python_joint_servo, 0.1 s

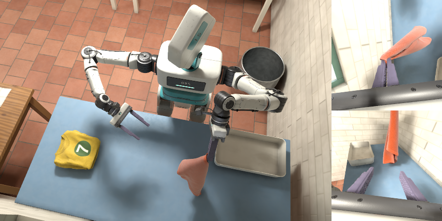R joints 100 91 -99 125 142 -42 -55, 409 -183 307, 32 85 -41, 92 -39 -7, 77. L joints 129 33 -83 91 -91 96 -29, 539 154 529, 65 0 -76, -76 -6 -65, 4. Torso joints 388. Base. Camera 806 9 1536, -40 -7 -91, -19 98 1
right.servo_j([1.737, 1.589, -1.730, 2.175, 2.475, -0.740, -0.957])
right.gripper.move(0.077)
left.servo_j([2.258, 0.582, -1.450, 1.583, -1.582, 1.677, -0.512])
left.gripper.move(0.004)
torso.move(0.388)
base.move(0.000, 0.000, 0.000)

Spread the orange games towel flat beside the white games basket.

right.servo_j([1.722, 1.584, -1.749, 2.145, 2.600, -0.758, -1.143])
left.servo_j([2.325, 0.547, -1.448, 1.569, -1.558, 1.691, -0.564])
left.gripper.move(0.006)
torso.move(0.387)
